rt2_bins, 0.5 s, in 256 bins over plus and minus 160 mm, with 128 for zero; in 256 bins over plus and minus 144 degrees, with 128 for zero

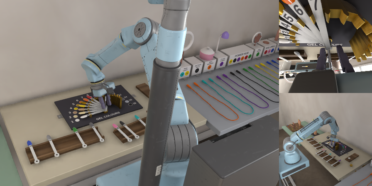R 546 -1 850, -36 -12 -93, 33 -94 -1, 27. Base. Camera -444 513 1679, 68 -48 -56, -53 -84 8

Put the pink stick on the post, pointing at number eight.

0 128 129 156 128 128 128 177 128 128 128
